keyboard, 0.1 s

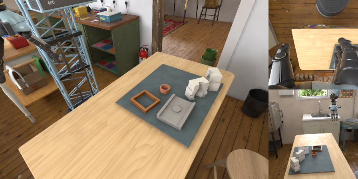R -390 238 436, 0 100 0, 68 0 73, 152, tips 0 -92 176, 30 90 178, 0 90 178, -30 90 178. Base. Camera 550, -4 65 76, 100 6 0

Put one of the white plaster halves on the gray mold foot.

-
